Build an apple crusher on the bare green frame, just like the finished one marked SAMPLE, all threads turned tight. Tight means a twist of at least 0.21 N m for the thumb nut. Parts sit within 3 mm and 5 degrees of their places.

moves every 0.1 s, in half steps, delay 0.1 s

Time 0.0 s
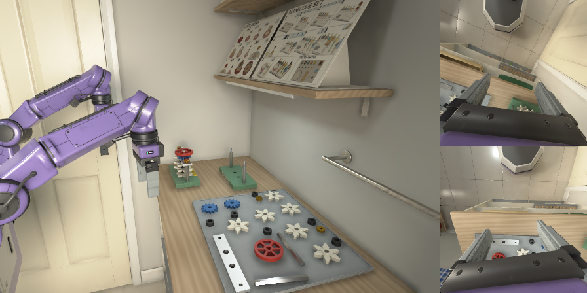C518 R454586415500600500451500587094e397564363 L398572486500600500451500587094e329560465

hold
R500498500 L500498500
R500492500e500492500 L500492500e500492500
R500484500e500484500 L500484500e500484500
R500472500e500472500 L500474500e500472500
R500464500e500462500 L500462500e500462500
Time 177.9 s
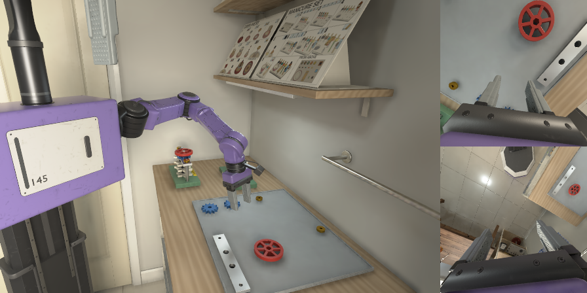C518 R466504312500600500555500583094e394483339 L521621446513599497421508440053e475547517

L457530386506548515500
L461536383504546515500
L469544384505538513500
L475550386503528508500
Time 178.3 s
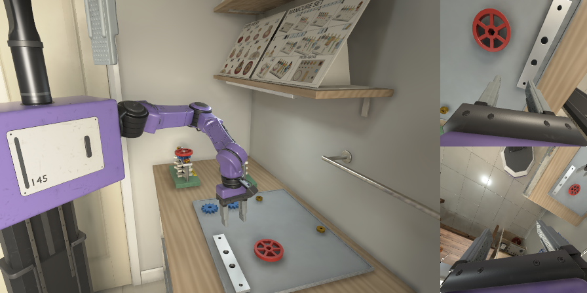C518 R466504312500600500555500583094e394483339 L514626427503600499407503463053e487556504

L481546403501516506500
L488538426500508502500
L495524457
L498512482
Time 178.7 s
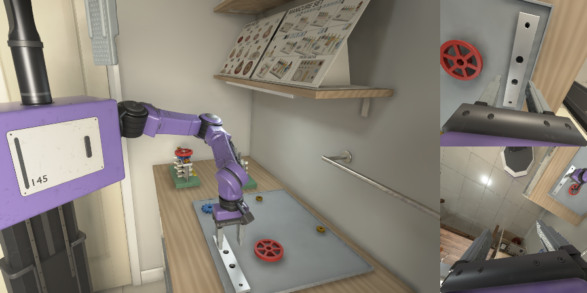C518 R466504312500600500555500583094e394483339 L511634412500600500404500473053e494563492

hold
hold
hold
hold
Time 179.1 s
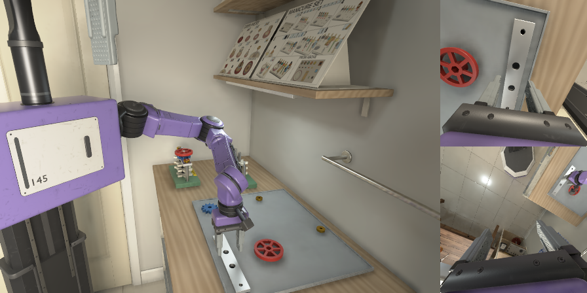C518 R466504312500600500555500583094e394483339 L511635411500600500404500473053e494563491

L500520500
L500538500e497520494
L498550500
L500546500
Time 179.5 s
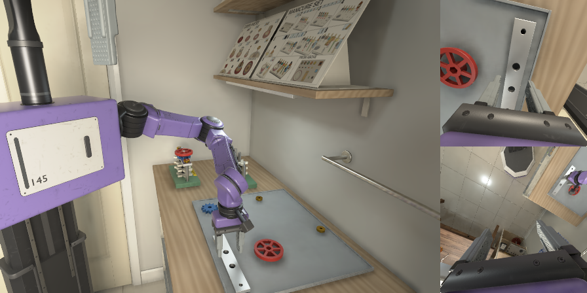C518 R465504312500600500555500583094e394483339 L511638410500600500404500473053e494565490

L500532500
L500518500
hold
hold
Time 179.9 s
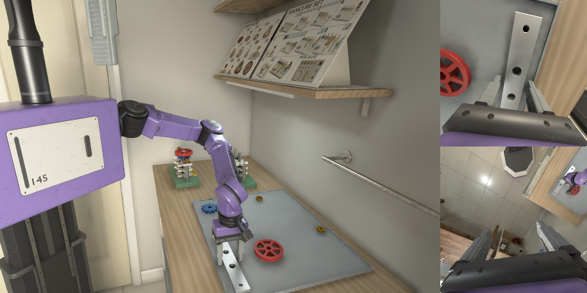C518 R466504312500600500555500583094e394482339 L511643410500600500404500473053e494567490

hold
L500500500500500500460
L500500500500500500460
L500500500500500500461
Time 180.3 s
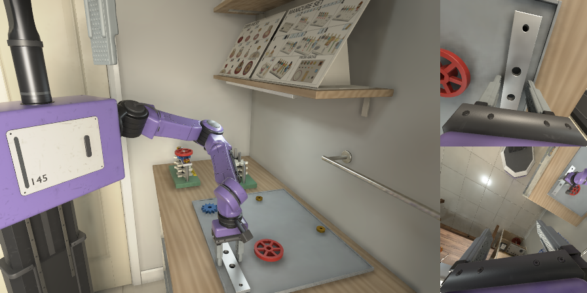C518 R466504312500600500555500583094e394482339 L511643410500600500404500473040e494567490

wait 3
L500472500
L500440502
L501400510
L501378524
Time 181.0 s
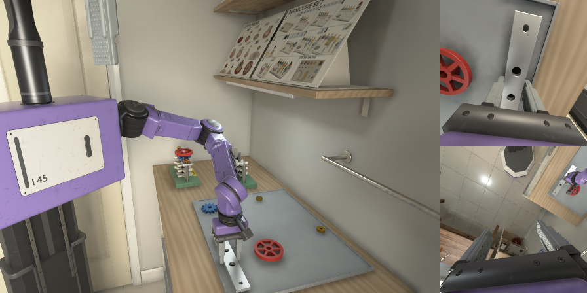C518 R466504312500600500555500583094e394482339 L511638411500600500404500473040e494564491

L502374553
L503384581
L503410609
L503434629
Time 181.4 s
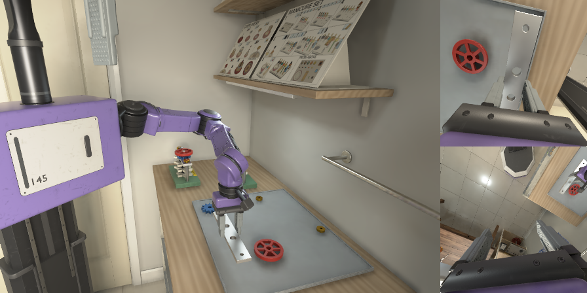C518 R466504312500600500555500583094e394482339 L511619419500600499404500473040e489554503

L504456639
L503468645
L505474648e390446582
L505476650e387444569
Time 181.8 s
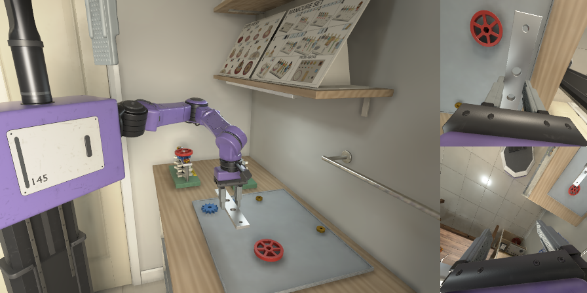C518 R466504312500600500555500583094e394482339 L512612442500600499404500473040e473545518

L505478650e387444557
L505478650502500500500e390450546
L505478648e395456534
L505478648e405460523
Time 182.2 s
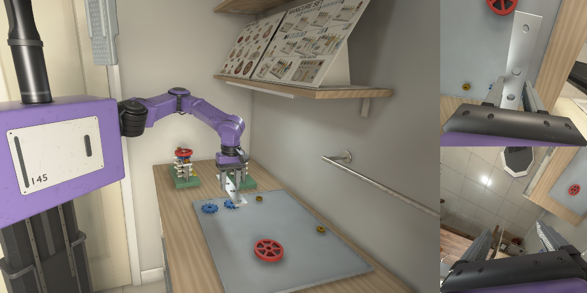C518 R466504312500600500555500583094e394482339 L513608466500600499404500473040e454537527

L505478648
L505478648
L505478648
L505478648
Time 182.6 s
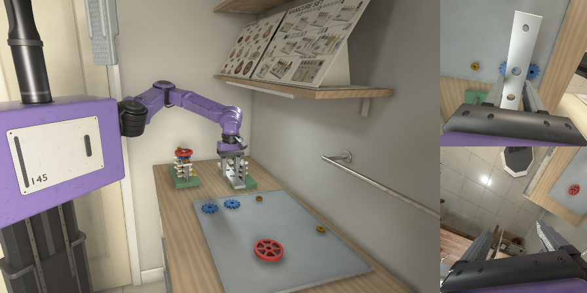C518 R466504312500600500555500583094e394482339 L514605490500600499404500473040e440532529

L505478648e456480499
L505478648e464480498
L505476648e476482497
L505478648e486490498
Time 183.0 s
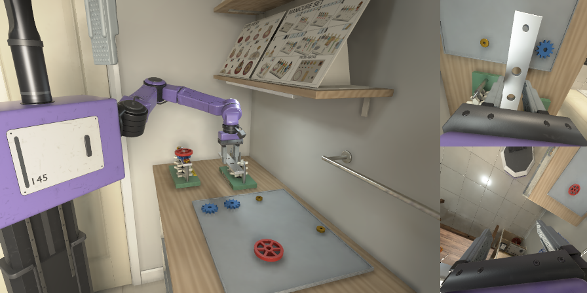C518 R466504312500600500555500583094e394482339 L515602514500600499404500473040e434529529

L503484647e500492498
L503492647
L504504641
L505512631
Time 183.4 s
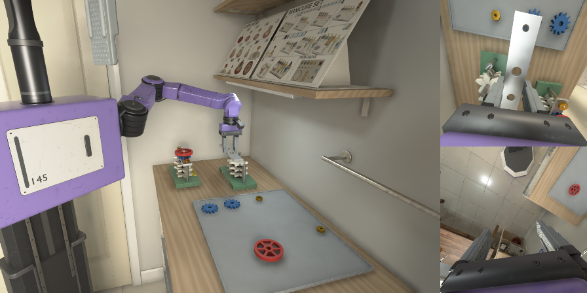C518 R466504312500600500555500583094e394482339 L516600538500600499404500473040e434529529

L506518607
L503518581
L503514545
hold
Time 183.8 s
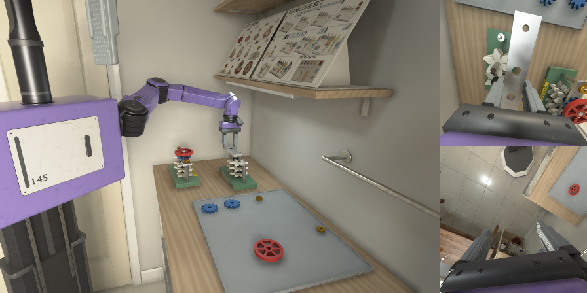C518 R466504312500600500555500583094e394482339 L516603556500600499404500473040e439531529

hold
L498498500
hold
hold
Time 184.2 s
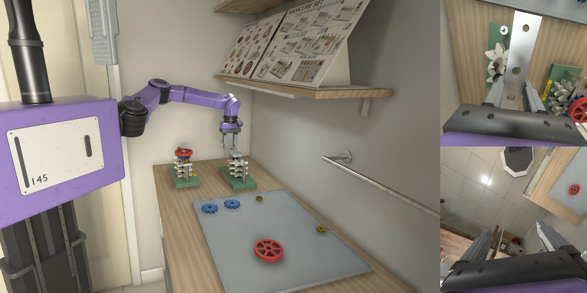C518 R466504312500600500555500583094e394482339 L516603557500600500404500473040e439532529

hold
L518498504
L535498508
L551498512
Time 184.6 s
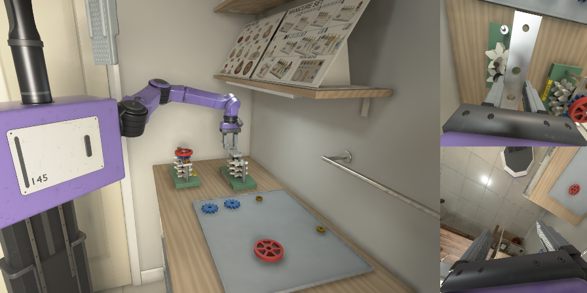C518 R465504312500600500555500583094e394482339 L518603558500600500404500473040e441532529

L553502514
L543506511
L529508507
L514506504
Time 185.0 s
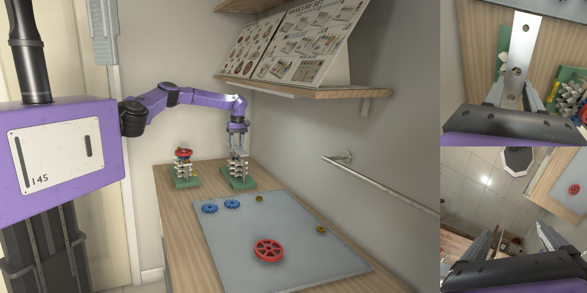C518 R466504312500600500555500583094e394482339 L526604560500600499404499473040e450535528

hold
hold
hold
hold
hold
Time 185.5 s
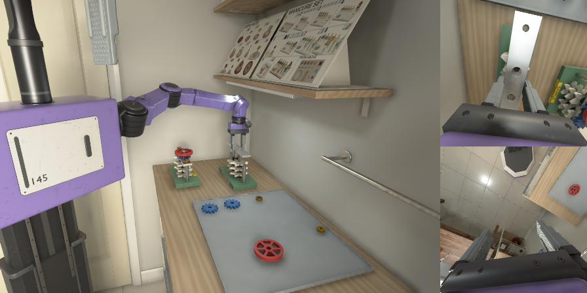C518 R466504312500600500555500583094e394482339 L527605560500600500404500473040e451535528

L500502500
L498506500
L498510500
L500510498
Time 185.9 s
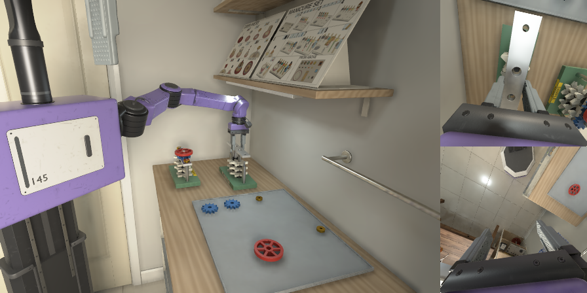C518 R466504312500600500555500583094e394482339 L527606560500600500404500473040e451536528

L500510498
L500510498
L498510500
L498510500
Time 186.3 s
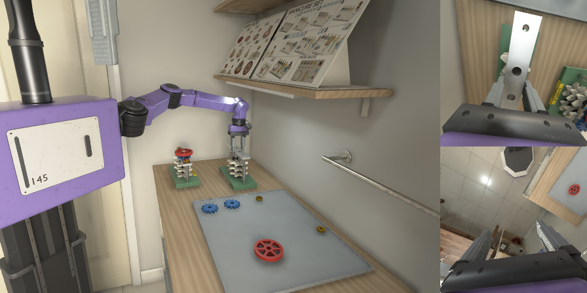C518 R466504312500600500555500583094e394482339 L527608560500600500404500473040e451537528

L498510500
L498508500
L500506498
hold
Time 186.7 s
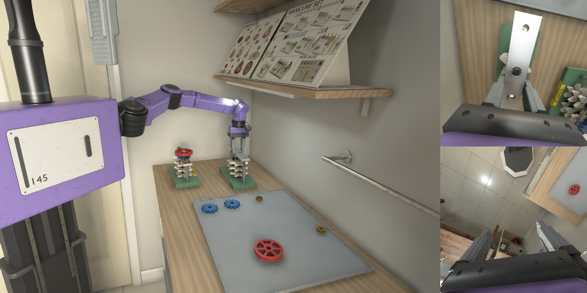C518 R466504312500600500555500583094e394482339 L527610560500600500404500473040e451537528

hold
hold
L498496500
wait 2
L496496500
hold
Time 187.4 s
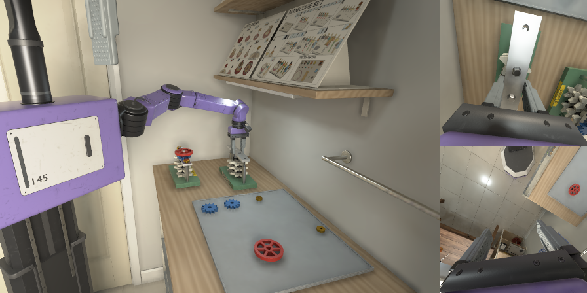C518 R466504312500600500555500583094e394482339 L527610560500600500404500473040e451537528

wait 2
L500496500
hold
L500498500
L500502498
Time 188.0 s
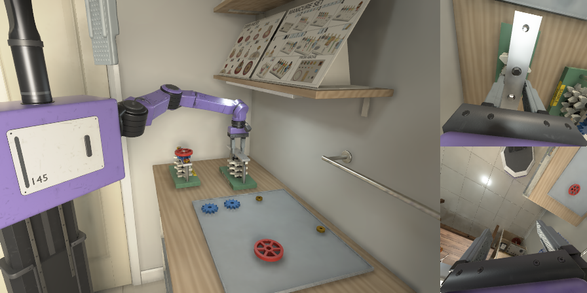C518 R466504312500600500555500583094e394482339 L527610560500600500404500473040e451537528

L500506498500502500500
L500510498
L500510500
L500512500
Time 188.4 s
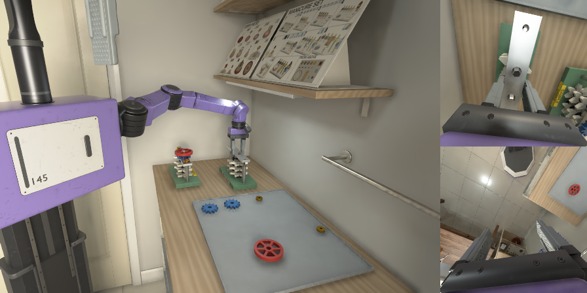C518 R466504312500600500555500583094e394482339 L527611560500600500404500474040e451538528

L498510500
L498512500
L498510500
L500512500
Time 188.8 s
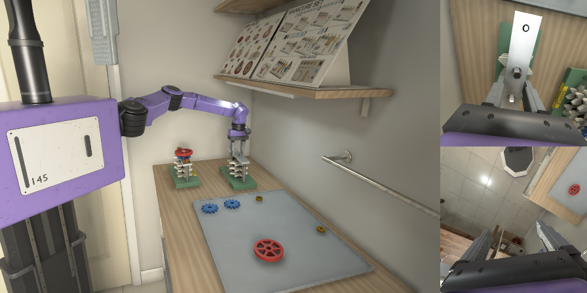C518 R466504312500600500555500583094e394482339 L527614560500600500404500474040e452539528

L500510498
L500512498
L498512498
L498512500
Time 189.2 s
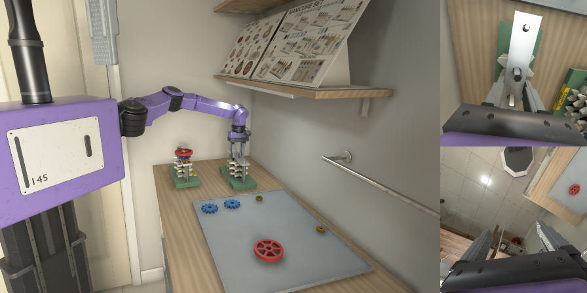C518 R466504312500600500555500583094e394482339 L527616560500600500404500474040e452539528

L498510500
L500506500
hold
hold
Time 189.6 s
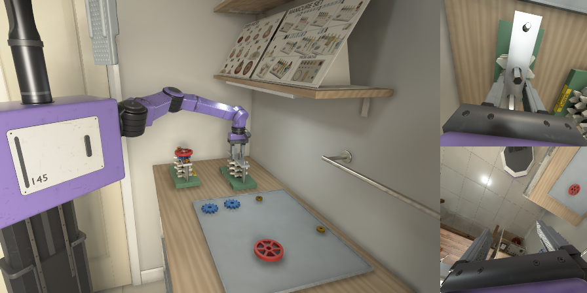C518 R466504312500600500555500583094e394482339 L527617560500600500404500474040e453540528

L500500500502500500500
hold
L500500500502500500510
hold
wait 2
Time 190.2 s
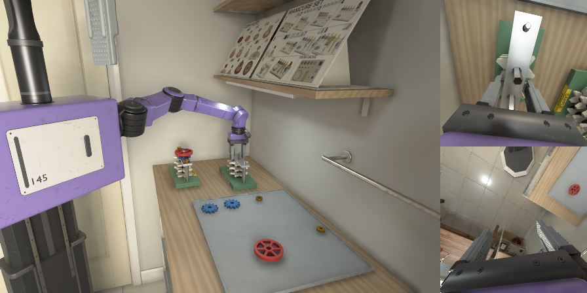C518 R466504312500600500555500583094e394482339 L527618560500600500404500474050e453540528

L498500500
hold
hold
hold
hold
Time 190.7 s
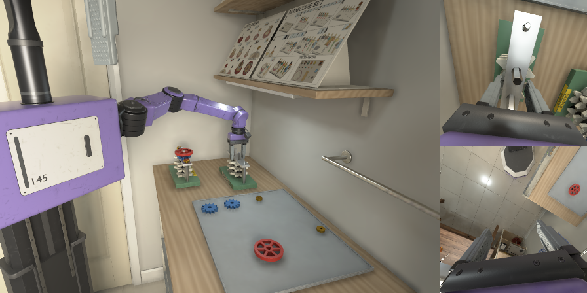C518 R466504312500600500555500583094e394482339 L527618560500600500404500474050e453540528

hold
L500500500
L502500500
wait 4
L498474500e494484499
L500446498
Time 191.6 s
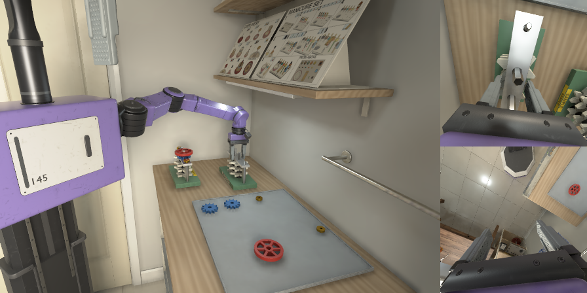C518 R466504312500600500555500583094e394482339 L527618560500600500404500474050e453540528

L501416494
L506408483500498500500
L515426453500490500500
L527456421498484500497
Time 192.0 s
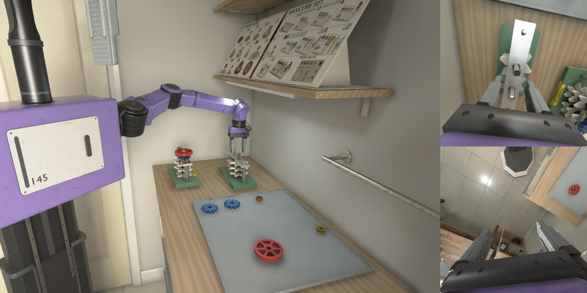C518 R466504312500600500555500583094e394482340 L527605559500600501404500473050e450535528

L539490392498478500500
L544514378498474500497
L545536374500472500500e527510493
L542552378500470500497
